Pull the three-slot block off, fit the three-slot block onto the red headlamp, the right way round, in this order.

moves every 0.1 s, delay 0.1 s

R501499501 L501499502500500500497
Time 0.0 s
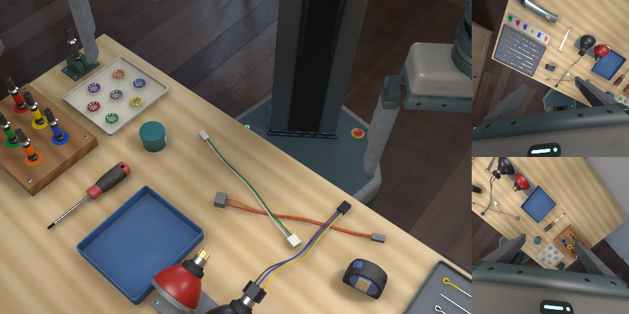C554 R436628387500600500400500507129e425559472 L562627337500600500400500507128e613574405

L499504501499501500500
L494511501498503501493
L486521500496506502500
L479531500494509503492
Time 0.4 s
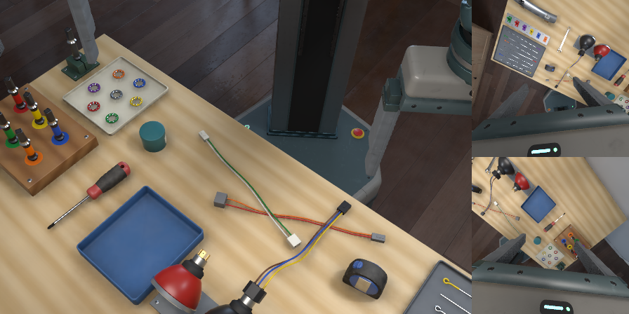C554 R436628387500600500400500507129e425559472 L560630337499600498400500510118e614575405

L472540499492511504500
L467546498490513504492
L464550498490515505500
R502498501 L462553498489515505492e498519491
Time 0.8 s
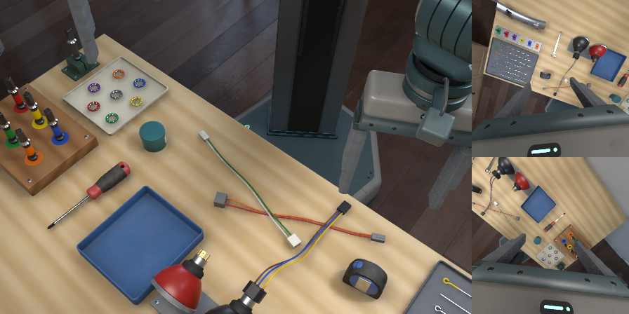C554 R436628387500600500400500507129e425559472 L550644336495599489403498523102e616579402

L462553499489516505500
L462554499489515505492
L461553499489516505500
L461553499489515505492
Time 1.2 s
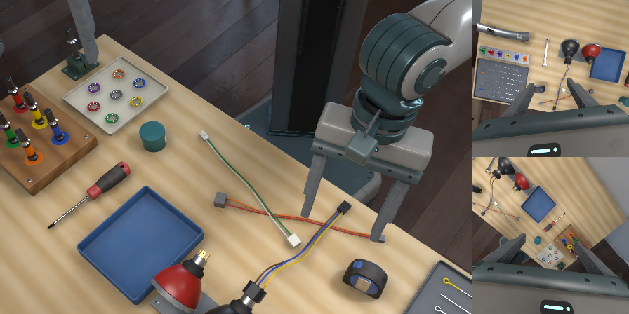C554 R436628387500600500400500507129e425559472 L537662335487597479408497540086e614585399

L461553499489515505500
L461553499489515505494e485532491
L463549499490515505500e484532492
L467544499491514505500e484530493
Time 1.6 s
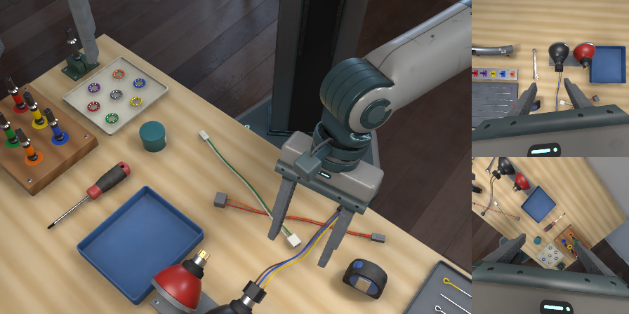C554 R436628386500600500400500507129e425559472 L524679334479593471417498555072e610595396

L474535500493511504500
L480527500494508503500
L488516500496505502500
L494508501498502501497
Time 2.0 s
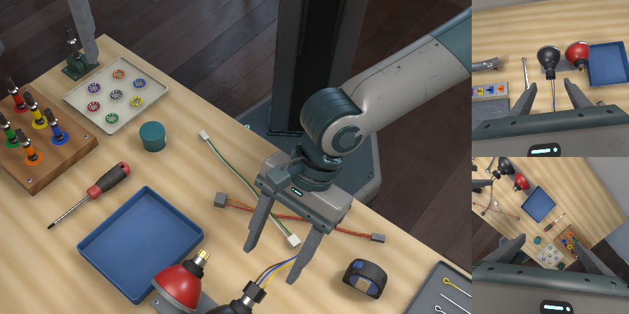C554 R436628386500600500400500507129e425559472 L517690333472590467423499564072e606601395

L498502501499501501497
hold
hold
hold
hold
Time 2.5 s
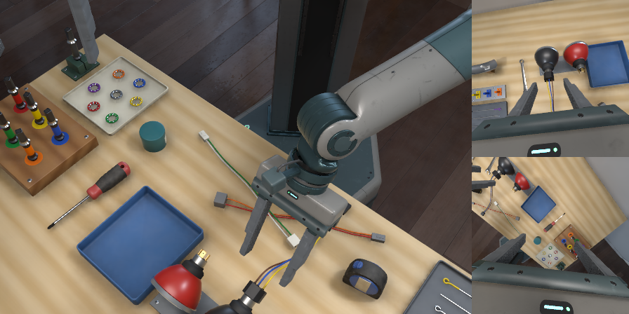C554 R436628386500600500400500507129e425559472 L516691333471590467424499565069e606602395

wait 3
L502498502
L503498502
hold
L502498502
hold
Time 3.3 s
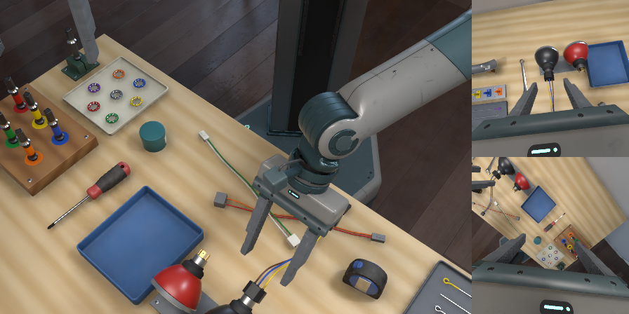C554 R436628386500600500400500507129e425559472 L516690334471590467424499564069e607601395

hold
L498506497
L495515492500500499500
L492525488
L490530486500500499489
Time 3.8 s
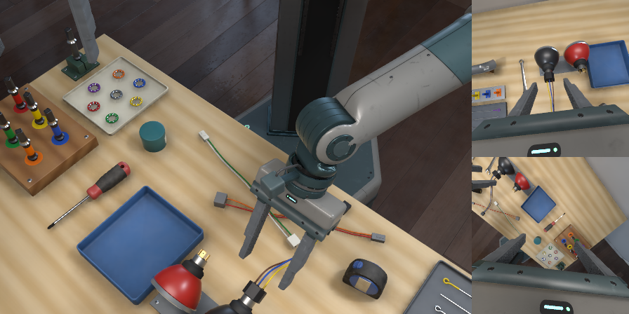C554 R436628387500600500400500507129e425559472 L515694332472590467424500565069e604606394

L491531486
L492528488500500500487
L495522491
L496515495499500500494
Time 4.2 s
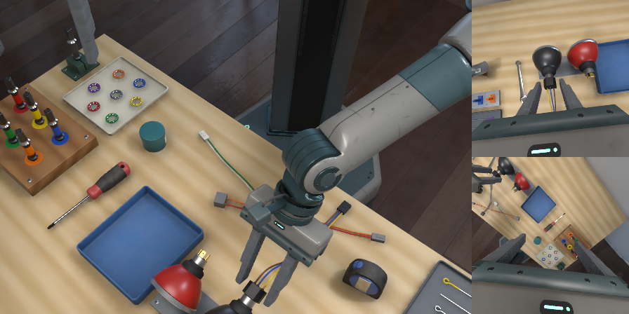C554 R436628386500600500400500507129e425559472 L512703327472590468424500565047e599613394

L498508497
L499504499
L500501500
hold
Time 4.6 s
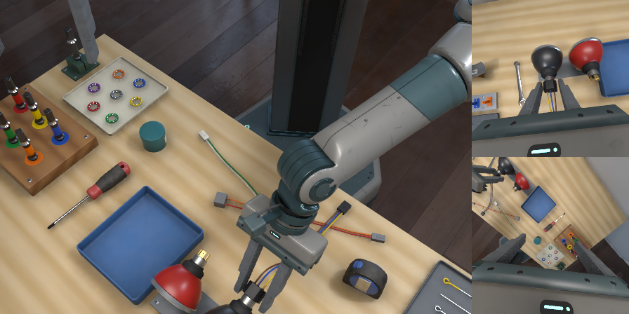C554 R436628387500600500400500507129e425559472 L511706326472590467424500565041e597618394

hold
L501499502500500500460
L501499501500500500460
L501499501500500500467
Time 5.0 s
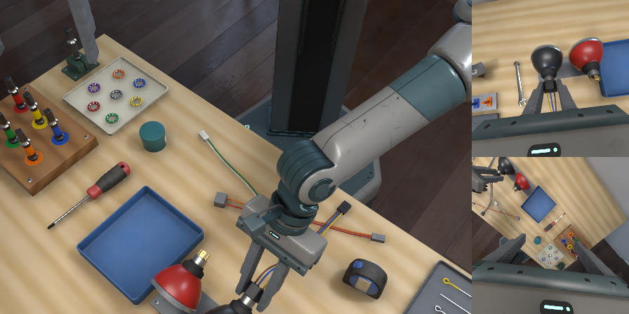C554 R436628386500600500400500507129e425559472 L511707326472590467424500565031e596618394

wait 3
L503498504
L505497506
L506496508499496499500
R502498503 L507495509499494498500
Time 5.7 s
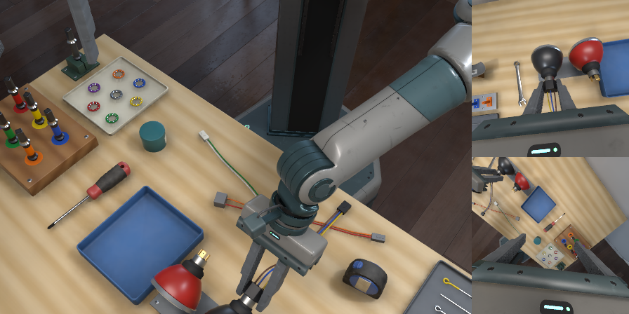C554 R436628386500600500400500507129e425559472 L511707326472590467424500565031e597617394

L507495509500497499500
L507495510501503501500
L507495510503509502500
R503497503 L507495510503511503500
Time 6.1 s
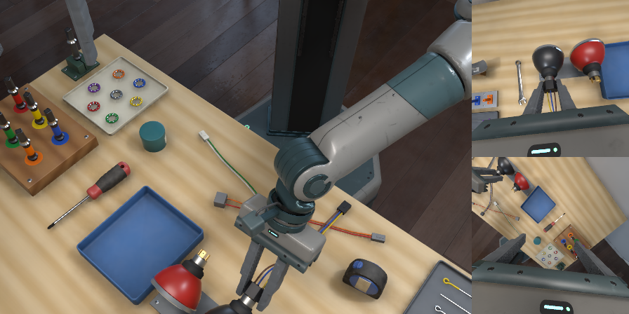C554 R436628386500600500400500507129e425559472 L511707326473590465423501563031e598616394

L507495510502505501500
L508495509500497498500
L508495509499490496500
L509494510498488496500e483486504
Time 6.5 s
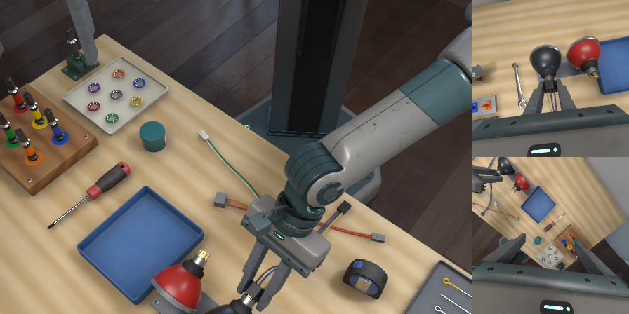C554 R436628386500600500400500507129e425559472 L511706326470590467425499566031e599616394

L508494510500495498500e492492502
L508494511502503500500
L508494511504510502500
L509494512504511502500
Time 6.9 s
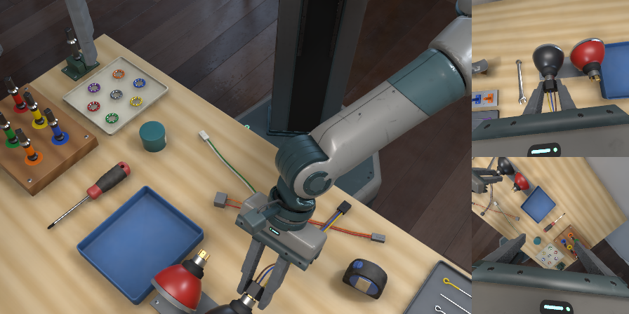C554 R436628386500600500400500507129e425559472 L511706327473590465422501563031e599614394

R503497504 L509494511502505501500
L507496508499498499500
L503499502498495498500
L499500500
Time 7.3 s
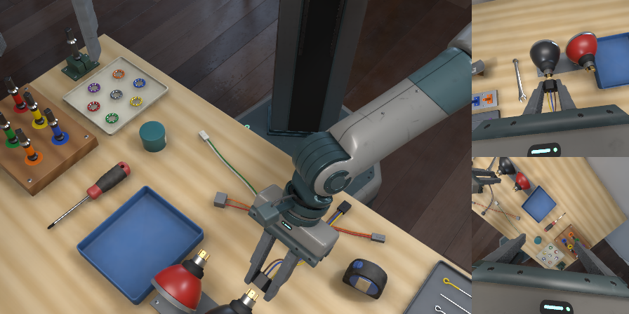C554 R437627387500600500400500507129e425559472 L514705330470590468425499567031e601613394

L500500500500498499500
hold
hold
hold
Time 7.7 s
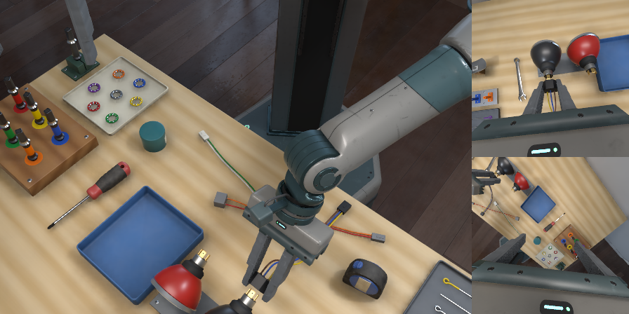C554 R436628386500600500400500507129e425559472 L513705329473590467424500565031e600613394

L502498501
hold
hold
L504498505
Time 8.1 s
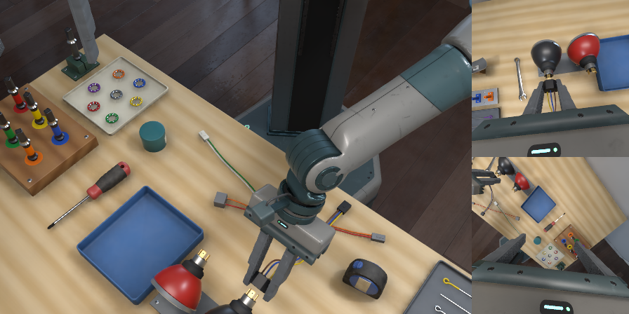C554 R436628387500600500400500507129e425559472 L514705330472590467424500565031e600613394

L508495510
L508494514
L505493516
L495495519
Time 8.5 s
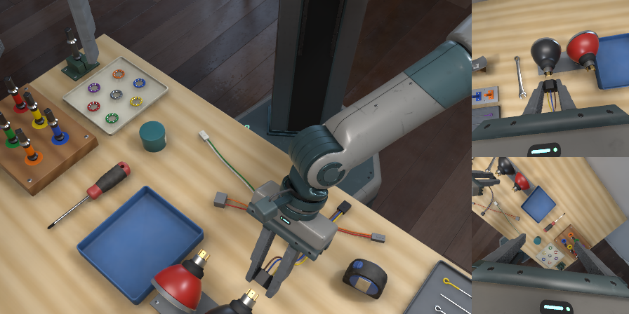C554 R436628387500600500400500507129e425559472 L515704332472590467424500565031e603610394

L486497523
L476498528500500501500
L470498531
L468498531500499501500
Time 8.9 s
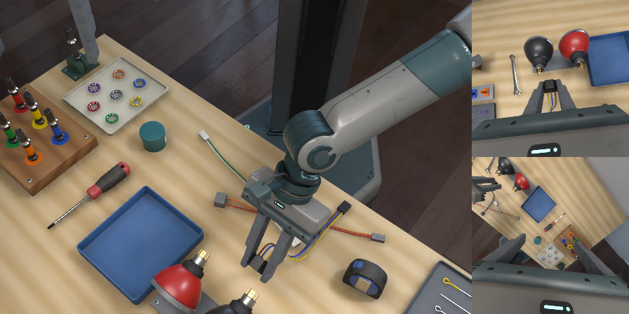C554 R436628386500600500400500507129e425559472 L510703339472590467424500565031e599607395

L467499530
L470500525
L473501519500500501500e474503507
L479501510
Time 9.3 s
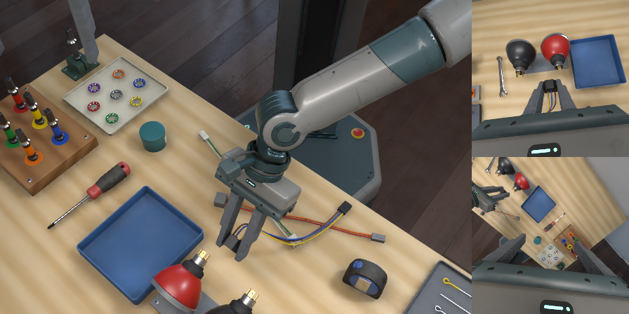C554 R436628387500600500400500507129e425559472 L500703348472590467423500564031e590606397

L486502502
L493501498
hold
hold
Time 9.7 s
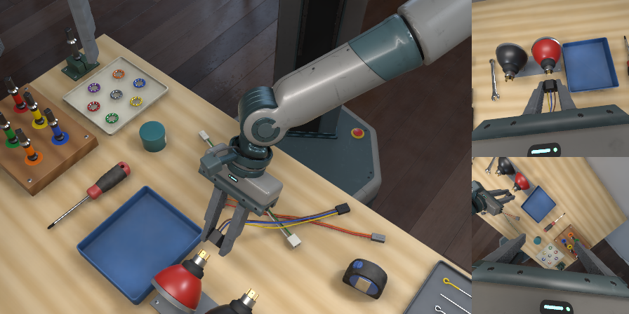C554 R436628387500600500400500507129e425559472 L495704349471590467423499564031e587607398

hold
L498500499499500500500
L496501497
L495502496
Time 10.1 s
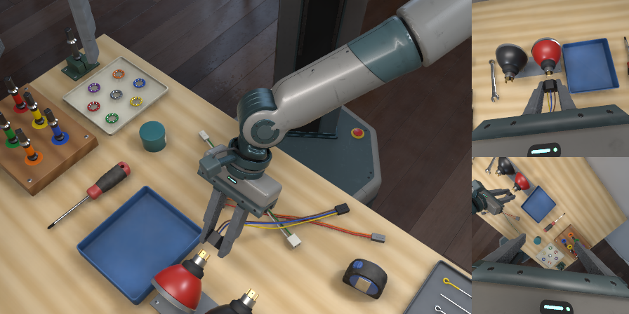C554 R436628387500600500400500507129e425559472 L494704348471590467423499564031e586608398

L495501495e496514500
L496501495e499517499
L497501496e499519498
L498501496
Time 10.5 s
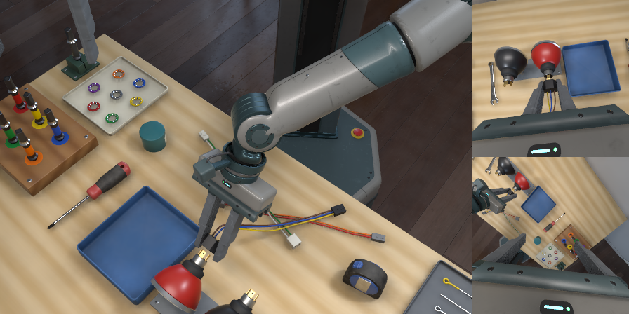C554 R436628387500600500400500507129e425559472 L492705346471590466423499564031e585612398

L498500496
L497501496
L496501497
L497501497
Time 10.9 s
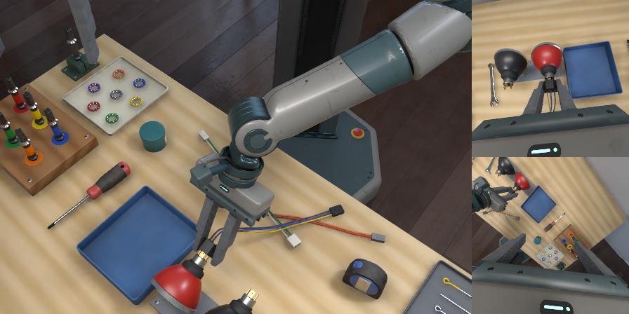C554 R436628387500600500400500507129e425559472 L492706345472590466423500564031e584615398

L497501497499500501500
hold
hold
hold
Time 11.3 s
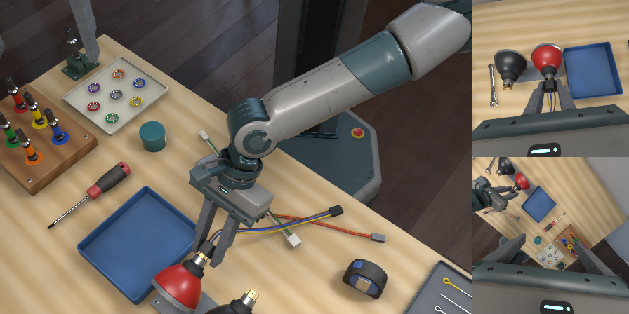C554 R436628387500600500400500507129e425559471 L491706345471590466423500564031e584615398

hold
L498500498499498500500
L497501497498494499500
hold
L496501497500500501500
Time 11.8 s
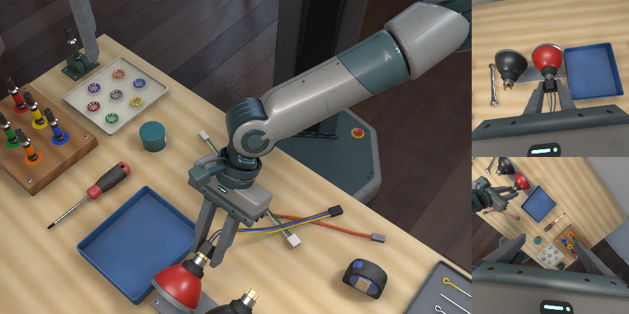C554 R436628387500600500400500507129e425559471 L491706345474589464421501561031e582614399

L496501497502507503500
L495502497503512504500
hold
L496501496499501501500
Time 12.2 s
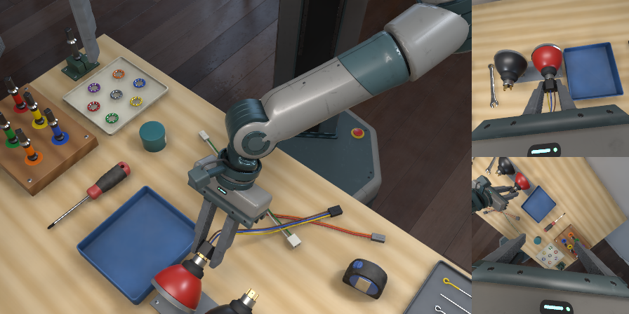C554 R436628387500600500400500507129e425559471 L491706344470590468425499567031e585617398

L496501496497493499500
L496502496496488498500
L496502496
L496502496500499501500
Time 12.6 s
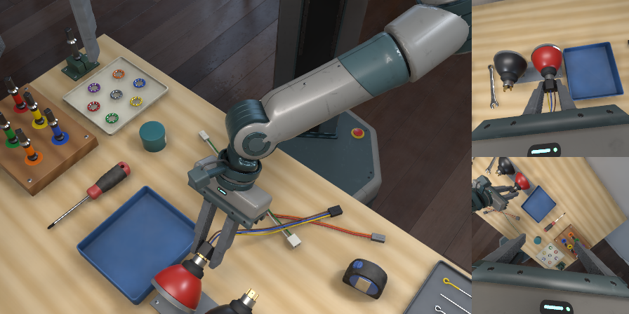C554 R436627387500600500400500507129e425559471 L491706344474590464421502562031e581615399

L495502496502507503500
L495502496503512504500
hold
L496501496499501501500
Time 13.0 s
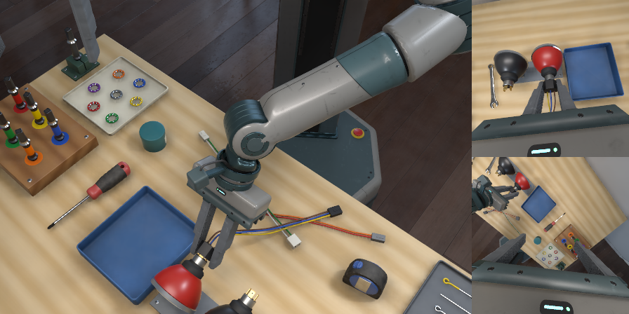C554 R436627387500600500400500507129e425559471 L491706344470590468425499567031e585618398

L496501496497493499500
L496502496497489498500
hold
L495502496499500501500
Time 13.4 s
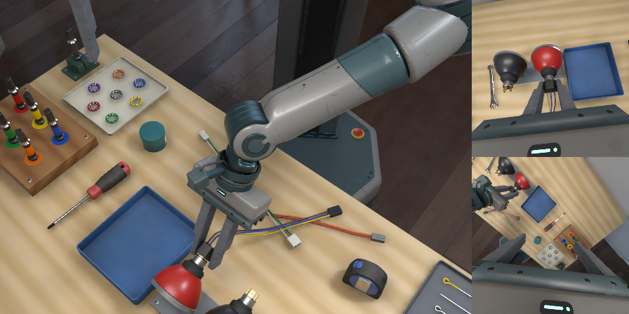C554 R436628387500600500400500507129e425559471 L491706344474590465421501562031e581616399

L495502496501506503500
L495501497502510504500
hold
L496501496499501501500
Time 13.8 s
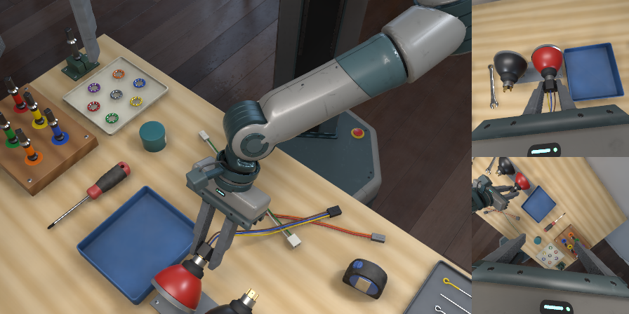C554 R436627387500600500400500507129e425559471 L490706344470590468425499566031e584618398

L496502496498494499500
L496502495497490498500
hold
L496501496499500501500
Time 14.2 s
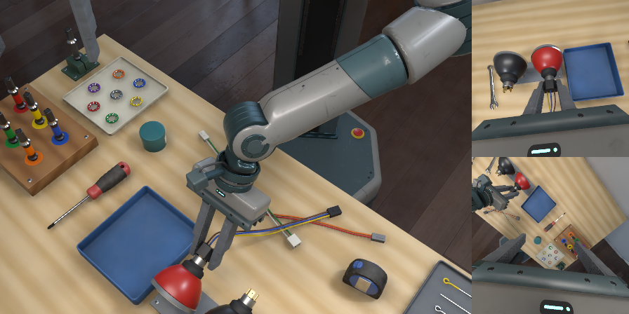C554 R436627387500600500400500507129e425559471 L490706344474590465421501562031e581617399

L495501496500506503500
L495502496501509504500
hold
L496501496500501501500
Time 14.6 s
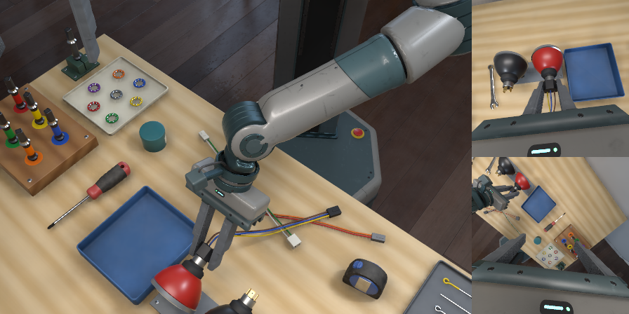C554 R436627387500600500400500507129e425559471 L490707344470590467425499566031e584618398

L496501496498496499500
L496502496498493499500
L495502495
L495502496499499501500
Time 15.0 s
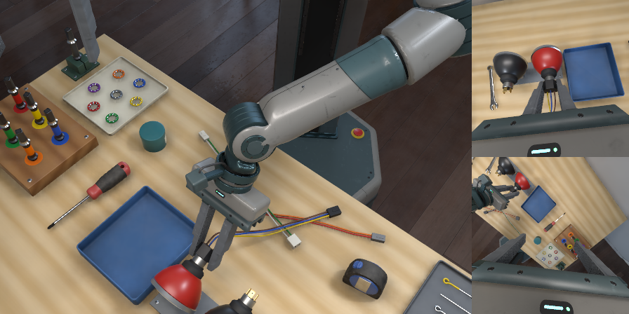C554 R436627387500600500400500507129e425559471 L490707343472590466423501563031e582617399

L495501496500502502500
L495501496500505502500
L495501496500504502500
L495502496499501501500
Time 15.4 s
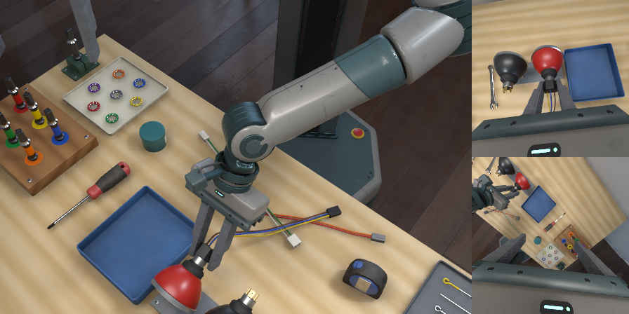C554 R436627387500600500400500507129e425559471 L490707343471590467424500565031e583618398

L495502496499499501500
hold
hold
hold
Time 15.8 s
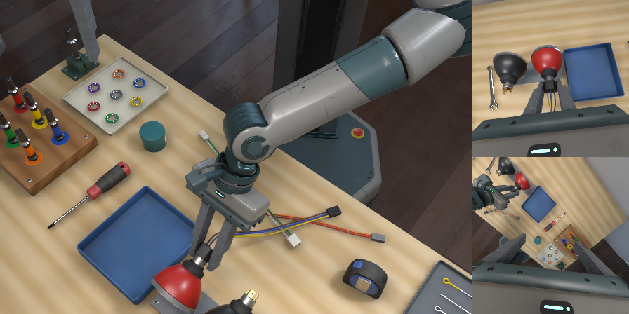C554 R436627387500600500400500507129e425559471 L490707343472590466424500564031e582618398

hold
L501499501
L502498503
L503498504
L503497506
R503497503
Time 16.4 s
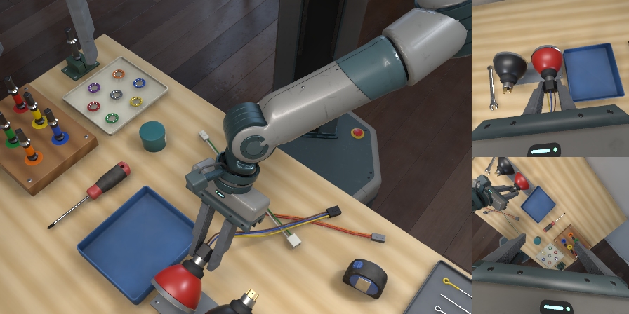C554 R435628386500600500400500507129e425559472 L490707343471590466423500564031e584616398

hold
L504497506
hold
hold
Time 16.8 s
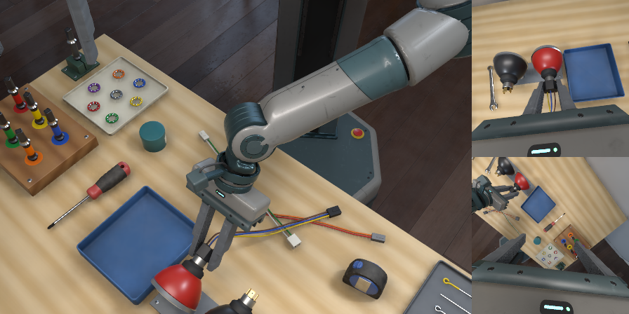C554 R436628386500600500400500507129e425559472 L490707343471589466423500564031e584616398

hold
L501498503500500500515
L500498502500500500529
L500493501
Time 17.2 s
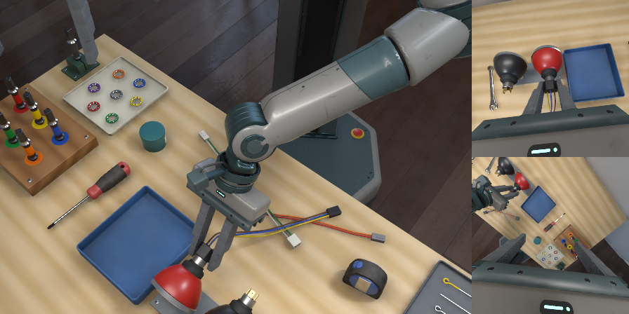C554 R436628387500600500400500507129e425559472 L490707344471589466423500564059e584616398

L502489502500500500520
R500501499 L506480507
L510470511500500500520
L513460515
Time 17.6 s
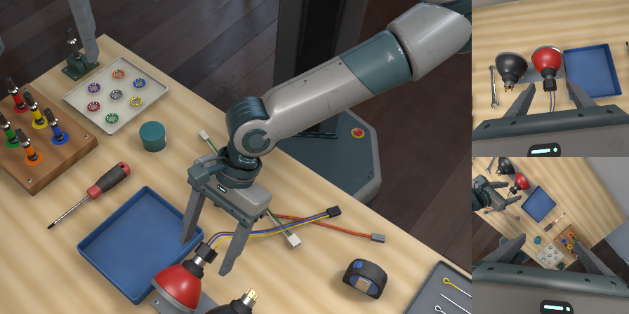C554 R436628386500600500400500507129e425559472 L491703345471589466423500564095e586612398

L516455518500500500510
L516456518
L514461516
R501499501 L511470512
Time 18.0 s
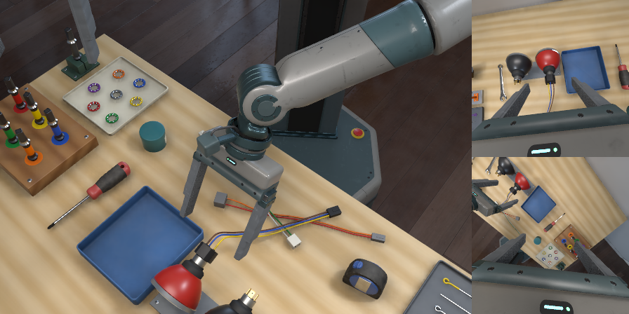C554 R436628387500600500400500507129e425559472 L495689350471589465423500564110e593600398

L508478509
L505487506
hold
L502497502
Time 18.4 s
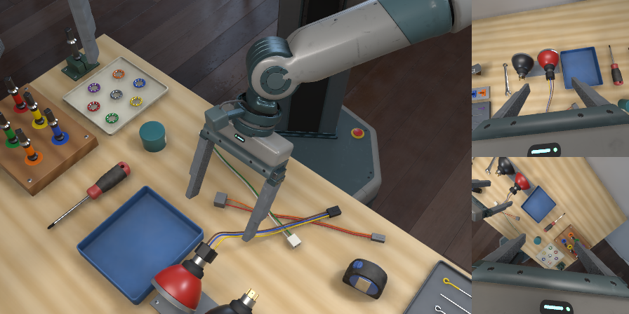C554 R436628387500600500400500507129e425559472 L498682352471589466423500564110e595596399

hold
hold
hold
hold
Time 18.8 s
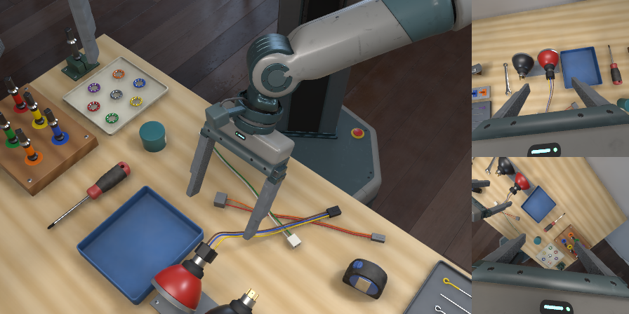C554 R436628387500600500400500507129e425559472 L498682352471589466423500564110e595596399

hold
hold
hold
hold
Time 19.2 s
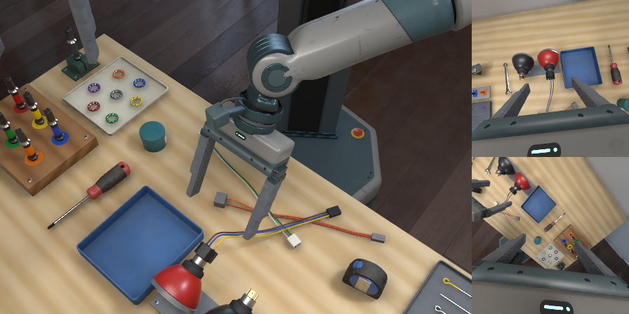C554 R436628387500600500400500507129e425559472 L498682352471589466423500564110e595596399

done
